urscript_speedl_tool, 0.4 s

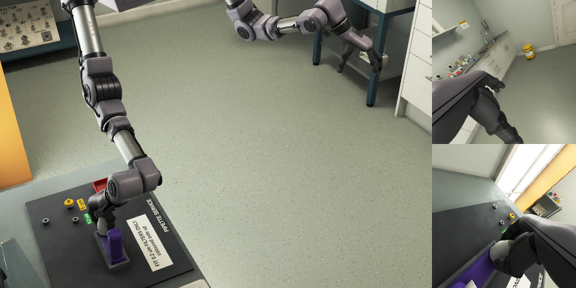R -336 1137 1161, 0 100 0, -72 0 69, 32, tips 15 22 124, 22 69 126, 5 69 125, -12 42 56, -28 39 52. L 435 929 1626, 6 99 -12, -94 9 32, 96, tips 15 12 123, 26 -105 124, 5 -106 125, -16 -106 122, -40 -102 103. Base. Camera 1990, -1 60 80, 100 2 0

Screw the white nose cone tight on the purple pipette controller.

speedl(in_tool([0.001, -0.001, 0.001, 0.00, 0.00, -0.09]), a=5) # right
rq_move(167) # right
set_thumb([-0.015, -0.101, 0.040]) # right
set_index([0.005, 0.062, 0.019]) # right
set_middle([0.000, 0.057, 0.024]) # right
set_ring([0.000, 0.000, 0.000]) # right
set_little([-0.001, -0.001, 0.000]) # right
speedl(in_tool([0.000, 0.000, 0.000, 0.00, 0.00, 0.00]), a=5) # left
rq_move(0) # left
set_thumb([0.000, 0.000, 0.000]) # left
set_index([0.000, 0.000, 0.000]) # left
set_middle([0.000, 0.000, 0.000]) # left
set_ring([0.000, 0.000, 0.000]) # left
set_little([0.000, 0.000, 0.000]) # left
set_base([0.000, 0.000, 0.000])
